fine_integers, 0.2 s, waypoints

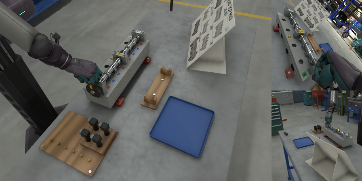R 488 22 1003, 3 1 -100, 83 56 3, 0, tips 18 36 106, 18 58 108, 7 44 74, -10 40 66, -21 39 59. Base. Camera 909 -358 1568, -33 56 -76, 89 45 -5
48789,2167,100250,14580,27603,389,0,1772,3621,10638,1837,5768,10814,663,4373,7375,-1010,4017,6575,-2112,3924,5934,0,0,0

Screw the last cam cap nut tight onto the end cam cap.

48789,2110,100114,14933,27517,415,0,1996,5593,9263,2282,3810,9375,663,4374,7076,-1010,4017,6275,-2112,3924,5634,7,-1,7
